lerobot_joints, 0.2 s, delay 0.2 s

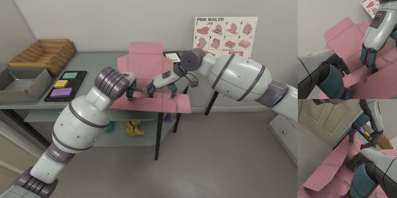R joints 94 42 -69 99 85 -62 -41, 744 -72 26, 18 -5 -98, 6 100 -4, 91, tips 21 3 153, 29 116 154, 6 113 155. L joints 59 23 -32 123 9 -92 37, 718 85 67, 21 -1 -98, -98 4 -21, 44, tips 22 -28 153, 30 -92 155, 6 -93 154. Torso joints 395. Base. Head 0 46. Camera 227 -1 527, 70 0 -72, 0 -100 0
{"right_j1.pos": 94.0, "right_j2.pos": 41.9, "right_j3.pos": -68.8, "right_j4.pos": 98.9, "right_j5.pos": 84.6, "right_j6.pos": -61.8, "right_j7.pos": -40.8, "right_grip.pos": 77, "right_thumb_x.pos": 21.4, "right_thumb_y.pos": 2.5, "right_thumb_z.pos": 153.0, "right_index_x.pos": 29.2, "right_index_y.pos": 115.7, "right_index_z.pos": 154.4, "right_middle_x.pos": 5.6, "right_middle_y.pos": 113.0, "right_middle_z.pos": 154.6, "left_j1.pos": 59.3, "left_j2.pos": 23.3, "left_j3.pos": -31.7, "left_j4.pos": 122.8, "left_j5.pos": 9.0, "left_j6.pos": -92.2, "left_j7.pos": 37.0, "left_grip.pos": 37, "left_thumb_x.pos": 22.4, "left_thumb_y.pos": -28.0, "left_thumb_z.pos": 152.6, "left_index_x.pos": 29.8, "left_index_y.pos": -92.4, "left_index_z.pos": 154.8, "left_middle_x.pos": 6.0, "left_middle_y.pos": -92.7, "left_middle_z.pos": 154.2, "t1.pos": 394.8, "forward.pos": 0.0, "left.pos": 0.0, "turn_left.pos": 0.0, "pan.pos": 0.0, "tilt.pos": 45.8}

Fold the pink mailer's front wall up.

{"right_j1.pos": 94.4, "right_j2.pos": 41.0, "right_j3.pos": -70.4, "right_j4.pos": 98.4, "right_j5.pos": 82.7, "right_j6.pos": -63.3, "right_j7.pos": -40.1, "right_grip.pos": 77, "right_thumb_x.pos": 21.5, "right_thumb_y.pos": 2.4, "right_thumb_z.pos": 153.0, "right_index_x.pos": 34.6, "right_index_y.pos": 114.5, "right_index_z.pos": 155.3, "right_middle_x.pos": 6.0, "right_middle_y.pos": 112.7, "right_middle_z.pos": 154.6, "left_j1.pos": 49.7, "left_j2.pos": 27.3, "left_j3.pos": -33.5, "left_j4.pos": 134.1, "left_j5.pos": -6.1, "left_j6.pos": -81.4, "left_j7.pos": 41.8, "left_grip.pos": 36, "left_thumb_x.pos": 22.5, "left_thumb_y.pos": -28.7, "left_thumb_z.pos": 153.5, "left_index_x.pos": 29.8, "left_index_y.pos": -92.1, "left_index_z.pos": 155.0, "left_middle_x.pos": 6.0, "left_middle_y.pos": -92.7, "left_middle_z.pos": 154.5, "t1.pos": 394.2, "forward.pos": -0.1, "left.pos": 0.0, "turn_left.pos": 0.0, "pan.pos": 0.1, "tilt.pos": 45.7}
